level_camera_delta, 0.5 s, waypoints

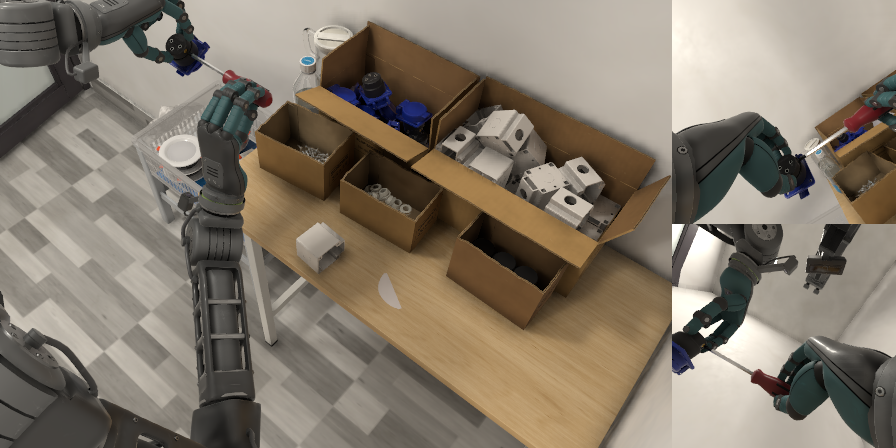R -122 560 647, 49 -32 81, -25 -94 -23, 18, tips 14 31 123, 21 63 125, 4 64 124, -12 63 121. L -239 550 750, 34 86 39, -56 52 -64, 27, tips 14 -25 124, 24 -67 125, 6 -67 125, -11 -44 56. Base. Camera 1579, 0 80 60, 100 0 0

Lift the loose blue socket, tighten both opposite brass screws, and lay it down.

R499499500475500521485t503530488i499481493m500491497r500494498 L499500496521501480485t504478494i498513496m500510497r500500500 B500500500
